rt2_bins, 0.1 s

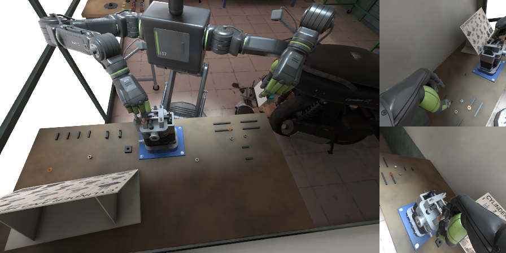R 473 11 1004, -2 5 -100, 63 77 2, 6, tips 17 31 106, 18 59 108, 7 44 67, -10 42 60, -22 40 54. L 353 393 1091, -1 -25 -97, -100 9 -2, 17, tips 15 -24 125, 15 -69 125, 6 -43 75, -10 -40 66, -21 -39 60. Base. Camera 822 246 1498, -54 -10 -83, -24 97 3

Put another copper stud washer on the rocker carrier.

0 128 128 128 128 128 128 221 128 127 128 128 130 128 128 128 130 128 128 129 128 128 129 128 128 128 128 128 128 209 128 128 128 128 128 128 128 128 128 128 128 128 128 128 128 128 128 128
